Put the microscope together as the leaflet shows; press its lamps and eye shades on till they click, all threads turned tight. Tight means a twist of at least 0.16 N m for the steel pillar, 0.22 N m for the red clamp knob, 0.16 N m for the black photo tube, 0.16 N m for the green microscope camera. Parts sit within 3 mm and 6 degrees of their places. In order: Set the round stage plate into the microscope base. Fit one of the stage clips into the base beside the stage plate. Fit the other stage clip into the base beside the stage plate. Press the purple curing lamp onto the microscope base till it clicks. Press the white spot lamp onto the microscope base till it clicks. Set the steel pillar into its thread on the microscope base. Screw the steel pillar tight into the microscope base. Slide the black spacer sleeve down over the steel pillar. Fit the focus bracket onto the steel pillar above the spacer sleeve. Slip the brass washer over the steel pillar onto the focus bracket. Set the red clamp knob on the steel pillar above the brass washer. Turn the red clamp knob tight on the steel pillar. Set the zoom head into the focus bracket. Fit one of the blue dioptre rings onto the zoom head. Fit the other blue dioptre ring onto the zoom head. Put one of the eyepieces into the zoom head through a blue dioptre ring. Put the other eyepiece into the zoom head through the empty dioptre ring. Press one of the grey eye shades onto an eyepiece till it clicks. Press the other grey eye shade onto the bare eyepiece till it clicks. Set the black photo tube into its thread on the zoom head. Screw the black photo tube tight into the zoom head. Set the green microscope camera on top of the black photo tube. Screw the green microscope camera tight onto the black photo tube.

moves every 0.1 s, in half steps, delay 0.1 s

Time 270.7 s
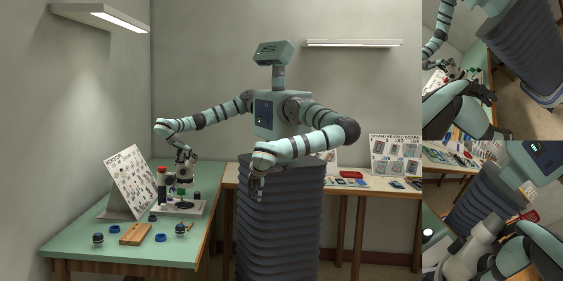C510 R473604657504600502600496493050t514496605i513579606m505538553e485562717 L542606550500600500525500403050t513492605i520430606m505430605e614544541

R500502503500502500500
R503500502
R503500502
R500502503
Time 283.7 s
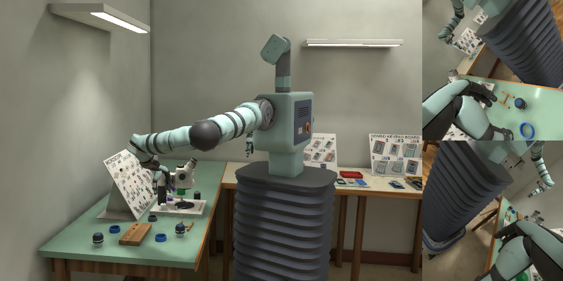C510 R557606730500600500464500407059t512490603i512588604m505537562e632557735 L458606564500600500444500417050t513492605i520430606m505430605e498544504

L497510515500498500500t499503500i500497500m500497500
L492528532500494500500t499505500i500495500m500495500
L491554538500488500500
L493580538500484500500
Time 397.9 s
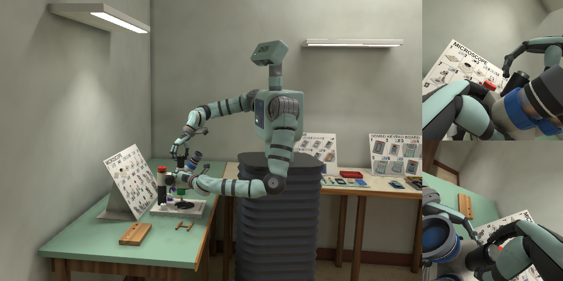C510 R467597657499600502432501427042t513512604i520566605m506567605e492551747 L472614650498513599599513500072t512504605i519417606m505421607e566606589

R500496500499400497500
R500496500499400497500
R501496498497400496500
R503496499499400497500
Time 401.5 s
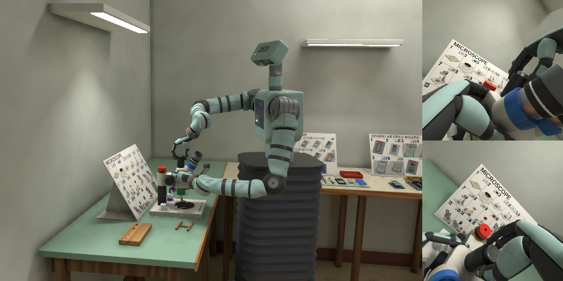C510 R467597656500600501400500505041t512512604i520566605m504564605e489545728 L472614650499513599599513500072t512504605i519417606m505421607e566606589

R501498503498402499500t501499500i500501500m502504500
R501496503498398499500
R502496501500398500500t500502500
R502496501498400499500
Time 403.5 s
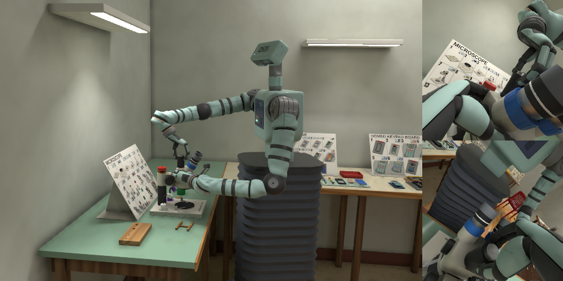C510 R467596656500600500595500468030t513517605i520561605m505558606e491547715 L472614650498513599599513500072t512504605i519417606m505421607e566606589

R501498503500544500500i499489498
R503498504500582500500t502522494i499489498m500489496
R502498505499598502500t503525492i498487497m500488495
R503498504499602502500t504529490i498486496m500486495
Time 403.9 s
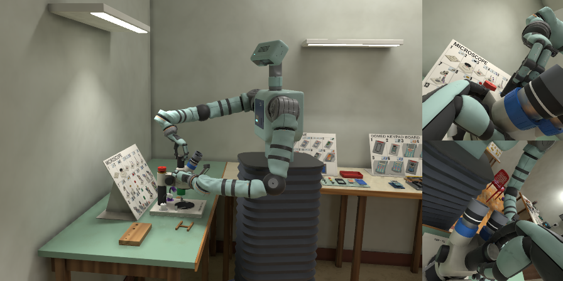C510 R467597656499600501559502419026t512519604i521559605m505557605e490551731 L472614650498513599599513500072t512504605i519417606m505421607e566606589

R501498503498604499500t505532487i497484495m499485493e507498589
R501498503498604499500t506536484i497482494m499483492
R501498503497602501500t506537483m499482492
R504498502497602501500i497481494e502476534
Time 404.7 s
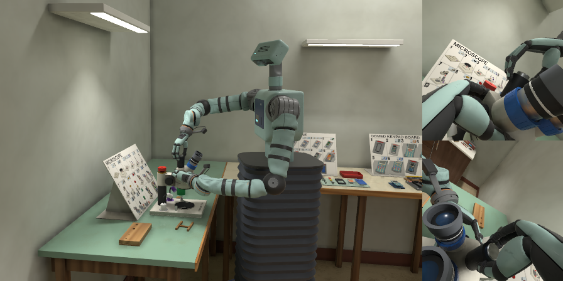C510 R467597657500600501425501434026t513520604i519559605m504557605e491545746 L472614650499513599599513500072t512504605i519417606m505421607e566606589

R503498499499602502500
R503498499502604501500t503529489i499485495m500487494
R501498498502604501500t501510498i500495499m500495499
R501498498502594501500t500499500i500501500m500501500
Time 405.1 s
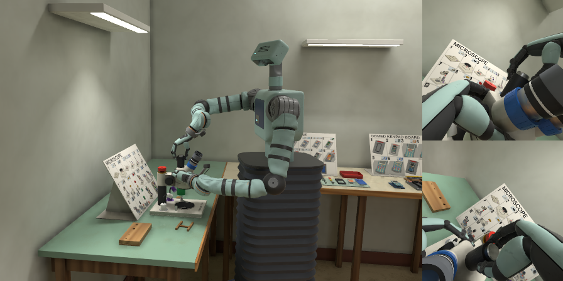C510 R467597657501600499400501507026t512519604i520558605m504557605e489543730 L472614650499513599599513500072t512503605i519417606m505421607e566605589

R502496501504554502500t501499500i499502500
Rt502500500i499503500m500502500
R501498503502498501500t502499500i500503500m500502500
R501498503500486500500t502495500i500506500m500506500
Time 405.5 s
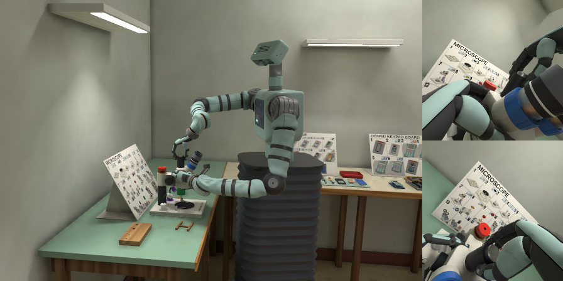C510 R467597657500600500404499529032t512516605i519561605m504559605e489541724 L472614650499513599599513500072t512504605i519417606m505421607e566606590

R504498502501452498500t501494500i500506500m501507500
R504498502501416498500t500496500i500503500
R501498503500398500500t500499500e507526585
R501496503497394501500t500501500
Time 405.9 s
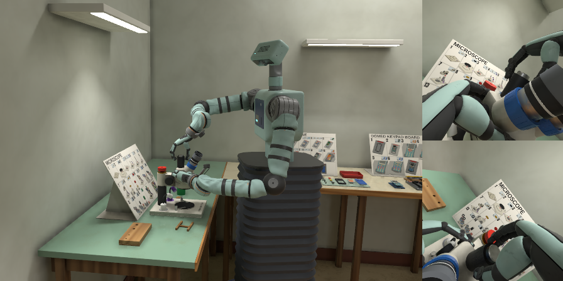C510 R467597656500600501403501475042t513511605i520566605m505566605e490546737 L472614650499513599599513500072t512504605i519417606m505421607e566606589

R502496501498394499500
R502496501500396500500
R502496501498396499500
R502496501498394499500
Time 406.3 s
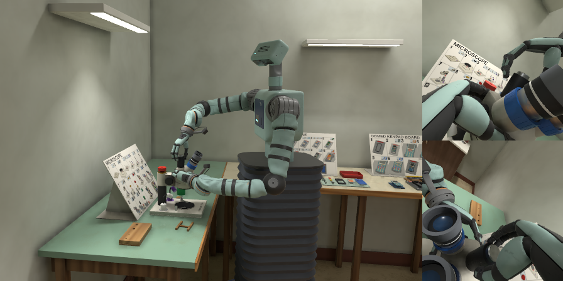C510 R467597656500600502450502413041t513512605i520566605m505566605e491546748 L472614650498513599599513500072t512504605i519417606m505421607e566606589

R500496500498396499500
R500496500499396497500t500503500i500497500m500497500
R501496498499396497500t500505500i500495500m500495500
R504496497497402496500t500505500m500495500
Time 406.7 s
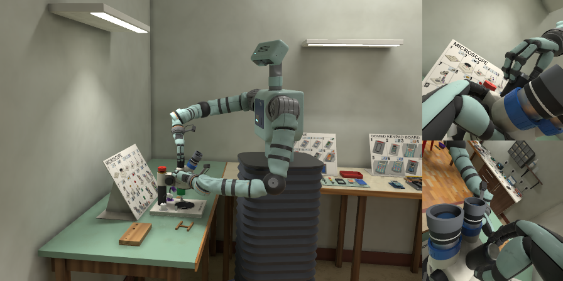C510 R467597656499600502527502404037t513514605i520563605m505564605e491548742 L472614650498513599599513500072t512504605i519417606m505421607e566606589

R505496498496438498500t500505500i500495500m500495500
R504496500t500505500i500495500m500495500
Rt499500500i500495500m500495500
Ri500501500m500495500
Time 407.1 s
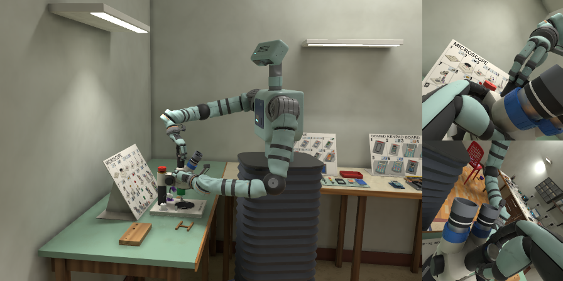C510 R467597656500600500552500414030t513517605i520559606m505558606e490549737 L472614650499513599599513500072t512504605i519417606m505421607e566606589

R502498501500508500500t500510498i500496499m500496499
R501498503502546501500t502526493i499488497m500490496
R501498503502584501500t503531489i498485496m500488494
R503496504498580499500t504531489i498485496m499487494
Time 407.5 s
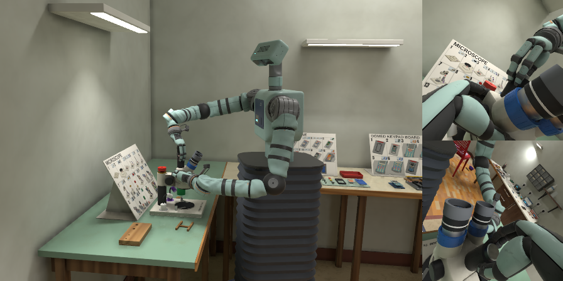C510 R467597656499600501513501401026t512519604i520558605m506557605e491548744 L472614650499513599599513500072t512504605i519417606m505421607e566606589

R504496502498560499500t505534486i498483494m499485493
R504496500500552500500t506536484i498481493m499483492
R503496499499550502500t507538483i497480493m500483492
R503496499499550502500
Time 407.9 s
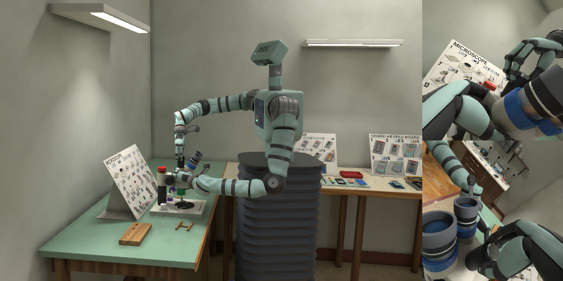C510 R467597657500600501473501404025t511520604i521558605m505557605e491543749 L472614650499513599599513500072t512504605i519417606m506421607e566605589

R504496500500550500500t508538482
R504496500500550500500
R503496499500550500500
R503496499500550500500
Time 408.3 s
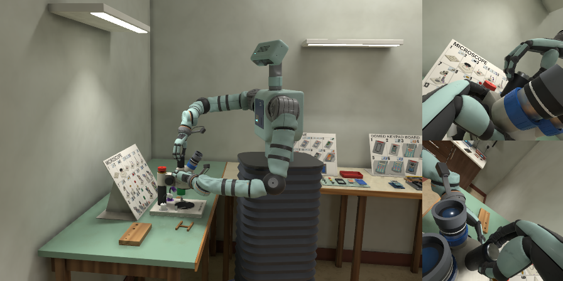C510 R467597657500600501443501418025t511520604i521558605m506557605e491542748 L472614650499513599599513500072t512504605i519418606m506421607e566605589

R503496499499548502500
R503496499499536502500
R503496499500522500500t509538482
R503496499500518500500
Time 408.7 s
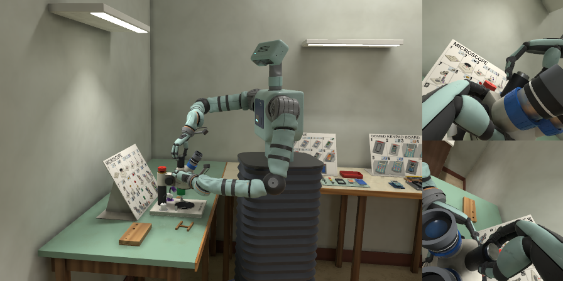C510 R467597657500600500423500437025t510520604i521558605m506557605e490542746 L472614650499513599599513500072t512504605i519418606m506421607e566605589

R503496499500518500500
R503496499502516501500t511538482m499482492
R503496499502518501500
R503496499500532500500
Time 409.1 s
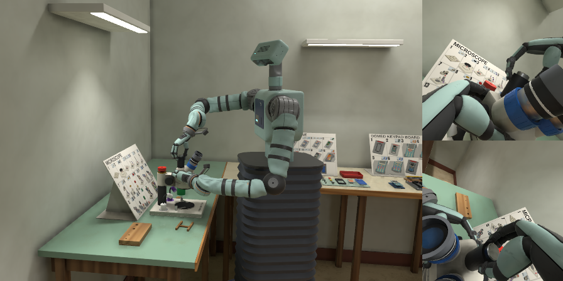C510 R467597657500600500415500447025t511520604i521558605m506557605e490542743 L472614650499513599599513500072t512504605i519418606m506421607e566605589

R504496497500542500500
R504496497502536501500
R503496499502524501500
R503496499500518500500t514538481m497481491
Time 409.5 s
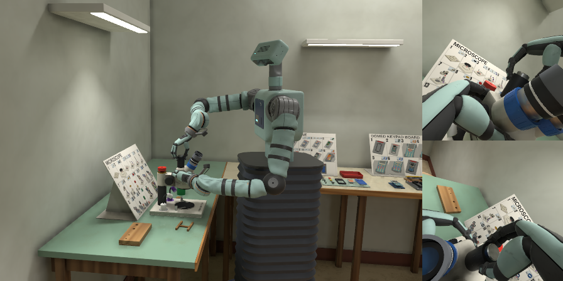C510 R467597657500600500405500470025t509520604i521557605m507557605e489542738 L472614650499513599599513499072t512504605i519418606m506421607e566605589

R502496501500500500500 L502496501500500500500
hold
Rt514538481i496480492m501484492
hold
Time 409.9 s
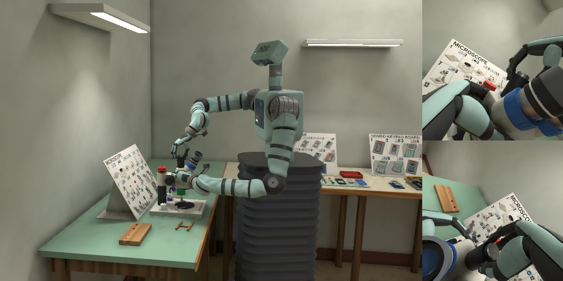C510 R467597657500600500405500469024t511520604i521558605m503555604e489542739 L472613650499513599599512499072t512504605i519418606m505421607e566605589

hold
R502496496500498500500t512535484i497481493m501486494
R501494494500496500500t506517496i499491498m501494498 Lt499471501i501514502
R501496494500494500500t499500500i501500500m499500500
R502496496500494500500t500499500i500501500m500501500
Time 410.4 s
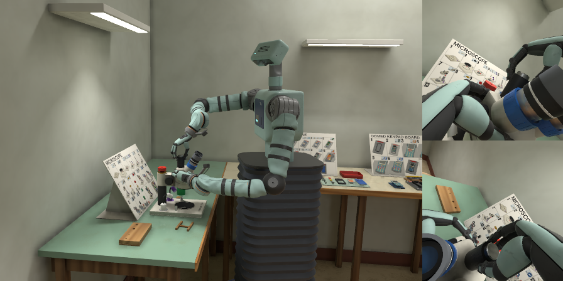C510 R467597657500600500406500467025t511519605i521558605m504555605e489542739 L472613650499513599599512499072t512504605i520418606m506421607e566605589

R503496499500494500500t500499500i500502500m499502500 L503498504
R503496499500494500500t504512498i499497499m502498499
R502496501502494501500t505527493i498489498m502490497
R502496501500494500500t507538485i497483495m502484493
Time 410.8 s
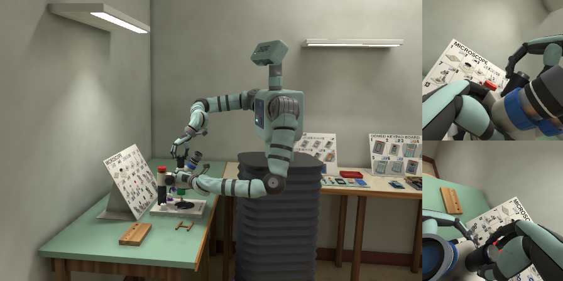C510 R467597656500600500407500462028t510518605i521559605m504557605e489542740 L472614650499513599599512500072t512504605i520418606m506421607e566605589

Rt507542480i497480493m500481491
R503498499500498500500
hold
hold
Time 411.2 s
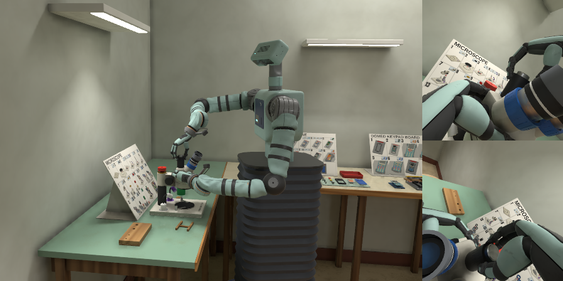C510 R467597656500600500408500460025t510520605i520558605m503556605e489542740 L472614650498513599599512500072t512504605i520418606m506421607e566605589

R500496500500514500500 Lt500471501m499520498
R500496500500530500500
R500496500502536501500
R500496500502538501500
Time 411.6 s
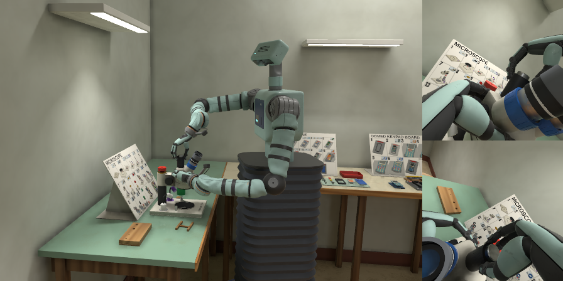C510 R467597656500600500404500473024t507520604i520558605m502556605e489542736 L472614650498513599599512500072t512504605i520418606m505421607e566605589

R501496503501538503500
R501496503500538500500t510532488i498487496m501485494
R501496503500538500500t505511498i499496499m501494498
R503496504502534501500t504499500i500502500m499500500
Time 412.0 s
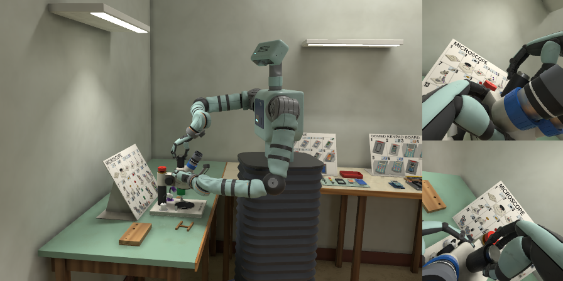C510 R467597656500600500400500505023t501521603i521556605m503557605e489540729 L472614650499513599599513499072t512504605i520418606m505421607e566605589

Rt504498501i499503500m500501500
R502496501500502500500t504498501i499503500m499502500
R502496501500496500500t503498500i500502500m500502500
R504496502500490500500t504495500i500505500m500506500
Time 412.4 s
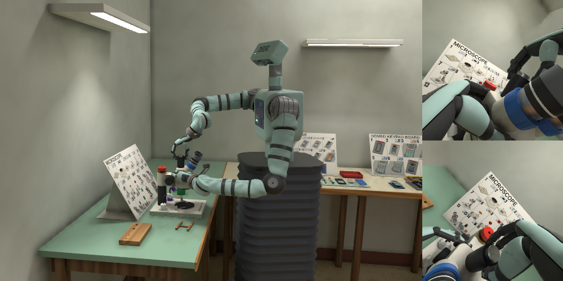C510 R467597656500600500401500511029t503517604i521559605m502558605e488540728 L472614650499513599599513499072t512504605i520418606m505421607e566605589

R502498501500468500500t507492500i500508500m501508500
R502498501500446500500t509505500i499498500m503497500
R503496504500436500500t506507500m503496500
R503496504500438500500t503507500i499496500
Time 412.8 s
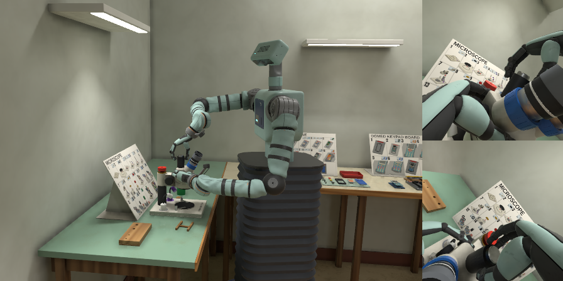C510 R467597656500600501403500476032t512516604i520561605m505560605e489543736 L472614650499513599599513499072t513504605i520418606m505421607e566605589

R502496501500462500500t500499500i500496500m500495500
R500496500498486499500t499499500m500499500
Ri500497501
Ri500496501m500501500
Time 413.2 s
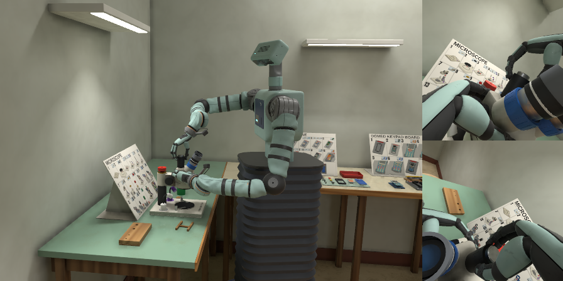C510 R467596656500600500409500459031t514515605i520558605m505558605e489543740 L472614650499513599599513499072t513504605i520418606m505421607e566605589

R503498504500504500500i500495500
R503498504500520500500t499503500i500498500m500499500
R503498504500536500500t500515497i499493498m500493498
R503498504499544502500t502527492i498487495m500487495 Lt500471501i499514502
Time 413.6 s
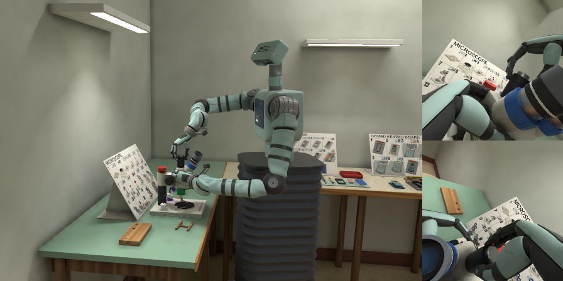C510 R467596656500600500405500469030t513515605i521557606m505559605e489543737 L472614650499513599599513500072t513504605i520418606m505421607e566605589

R503498504499546502500t503530490i497484494m499486494
R504498502502546501500t505529490e497484459
R503498504502546501500t506524493i497488496m499489496
R503496504500546500500t505508499i499496499m500496499
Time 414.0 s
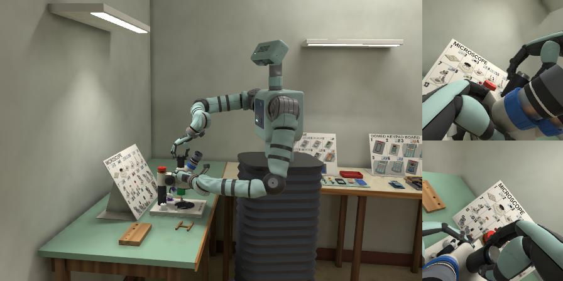C510 R467597656500600500400500503025t507518604i521555605m505558605e489540729 L472614650499513599599513499072t513503605i520417606m505421607e566605589

R504496502500486500500t504499500i500501500m501500500 L502496501
Rt505498500i500502500m501501500
Rt503498500i500502500m500501500
Rt502498500i500502500m500502500
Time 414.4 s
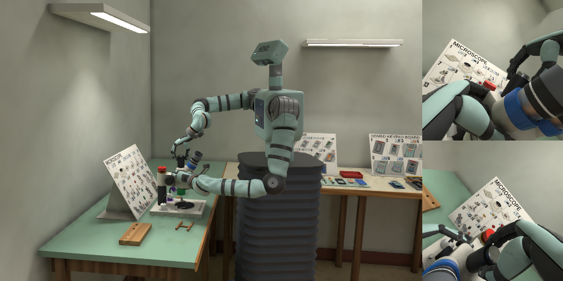C510 R467597656500600500400500502030t509516604i521557605m506559605e489541730 L472614650499513599599513499072t513504605i520418606m505421607e566605589

Rt501494501i500507500m500506500
R502498501t502495501i499510500m500507500
Rt502498501i499507500m500505500
Rt502501500i499503500
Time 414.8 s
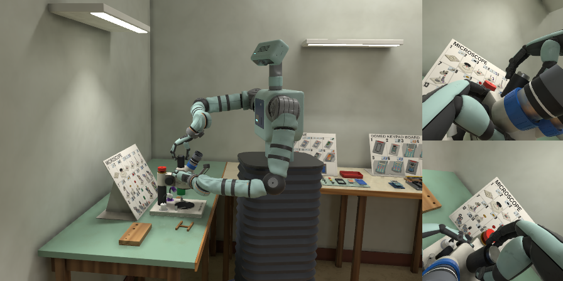C510 R467597656500600500400500502042t511511605i521565605m506565605e489542730 L472614650499513599599513499072t512504605i520418606m505421607e566605589

hold
R501496503500496500500
R501496503500494500500
R502496501500494500500
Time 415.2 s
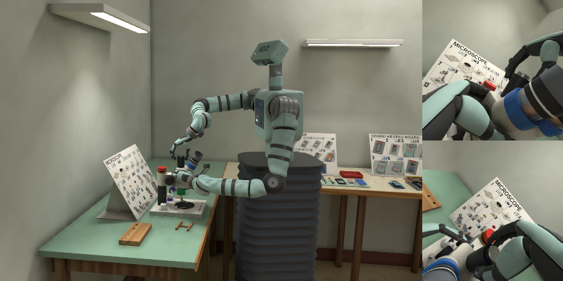C510 R467597656500600500400500500041t512513605i520567605m506566606e489542731 L472614650499513599599513499072t512504605i520418606m505421607e566605589

R502496501500492500500
R502498501500492500500
R502498501500484500500t500505500i500495500m500495500
R501496503498458499500
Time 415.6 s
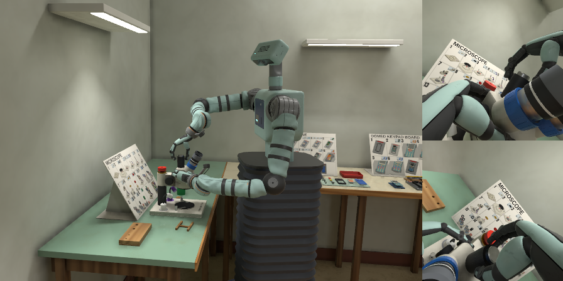C510 R467597656500600500400500493041t512513605i520566605m506566606e489542733 L472614650499513599599513499072t512504605i520418606m505421607e566605589

R503496504498448499500t500505500i500495500m500494500
R503496504499470502500t500499500i500494500m500494500
R501498503t500499500i500494500m500494500
Ri500494500m500494500
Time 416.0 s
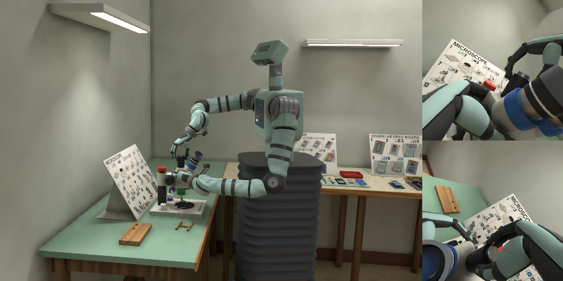C510 R467597656500600500405500467031t513515605i520558606m506558606e489544739 L472613650499513599599513499072t512504605i520418606m505421607e566605589

Ri500494500m500499500
R502498501500506500500t501514497i499494498m499494497
R504498502500520500500t502529491i498488496m499488494
R504496502500530500500t504537486i497485494m499483492
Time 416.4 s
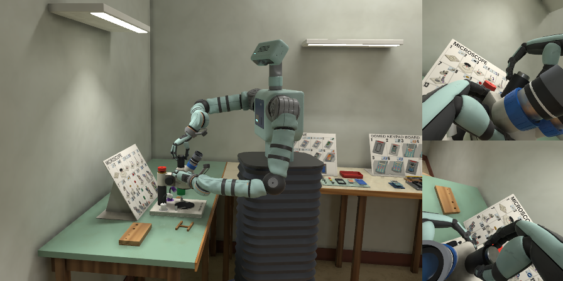C510 R467597656500600500404500471028t513516604i520555605m505557605e489544737 L472613650499513599599513499072t512504605i520418606m505421607e566605589

R501496503500536500500t503530490i498487495m499486494
R502498501500496500500t505531489i498486495m499484493
Rt507531489
R502496505t507531489i498488496
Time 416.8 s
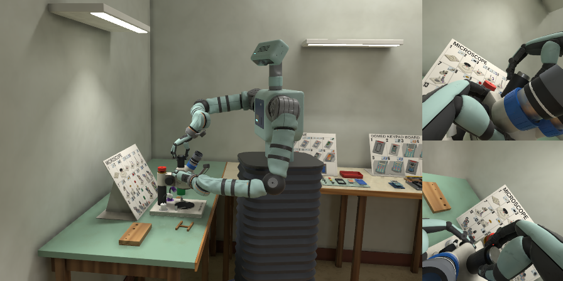C510 R467597656500600500402500479026t511517604i521554605m505557605e489544736 L472613650499513599599513499072t512504605i519418606m505421607e566605589

Rt506531489
hold
Rt505525492i498489496m500487495
Rt502510498i499496499m500495498
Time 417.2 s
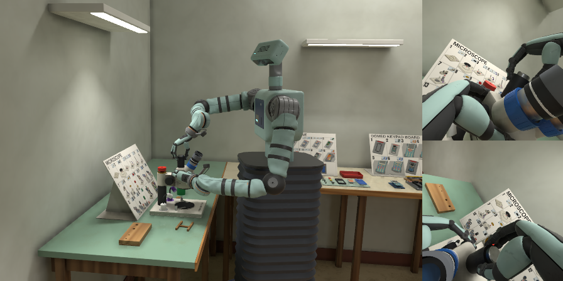C510 R467597656500600500402500478028t512516604i521556605m505558605e489544736 L472613650499513599599513499072t512504605i520418606m505421607e566605589

Rt500499500i500501500m500501500
Rt500499500i500501500
Rt500499500i500502500m500502500
Rt500499500i500502500m500502500
Rt500496500i500506500m500505500
Rt501493500i499510500m500508500
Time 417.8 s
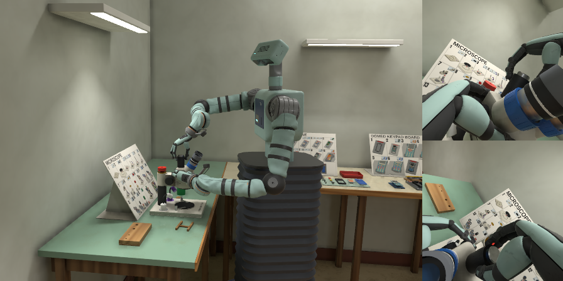C510 R467597656500600500402500478034t511514604i521559605m505561605e489544736 L472613650499513599599513499072t512504605i520418606m505421607e566605589

Rt501496500
Rt501499500
Lt499471501m500519497
R504488502
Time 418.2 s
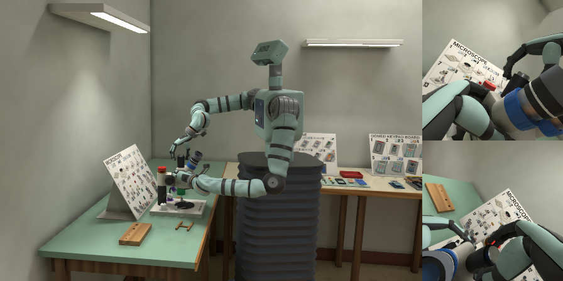C510 R467597656500600500402500479045t512510604i520567605m505567605e489544736 L472614650499513599599513499072t512504605i520418606m505421607e566605589

R504476502
R502468501
R502464501
R502464505
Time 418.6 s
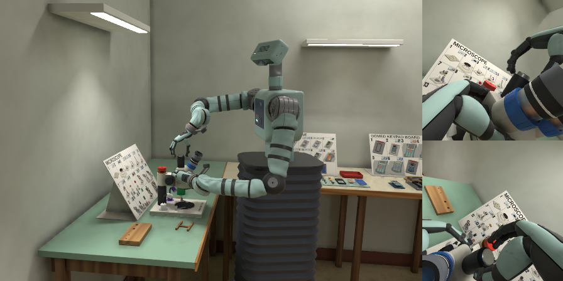C510 R467591656500600500402500478044t512510604i520567605m505567605e489540736 L472614650499513599599513499072t512504605i520418606m505421607e566605589

R501468516t500499500i500502500m500502500
R499482544500498500500t500493500i500508500m500508500
R498498574500496500500t500492500i500509500m500509500
R497514596500494500500
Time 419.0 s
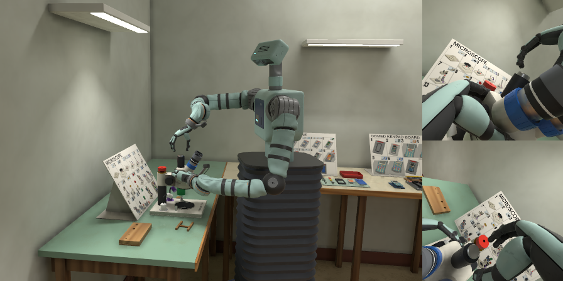C510 R467587665500600500403500477056t512506604i520574605m505574605e490538746 L472614650499513599599513499072t512504605i520418606m505421607e566605589

R494526608500492500500
R493538609500492500500
R495546606500492500500
R496556598501492498500
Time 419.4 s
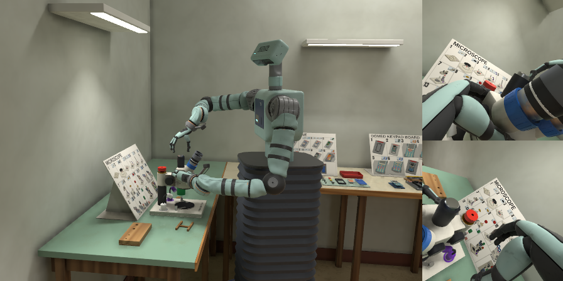C510 R465596689499600499404499471061t512503604i520576605m505576605e500542770 L472613650499513599599513499072t512504605i520418606m505421607e566605589

R497564591503492499500e553516571
R497576582502492501500e549520556
R497586572500492500500e544528543
R498594556500492500500e535538525
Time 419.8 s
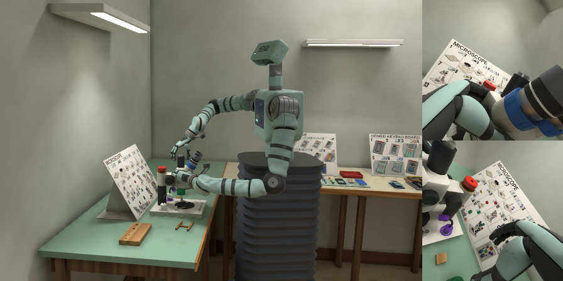C510 R464616709500600500407500464062t512502604i520577605m505577605e511547783 L472613650499513599599513499072t512504605i520418606m505421607e566605589

R498598541500494500500e524546509
R499590526499496502500e518548500
R502578514499496502500
R502560505
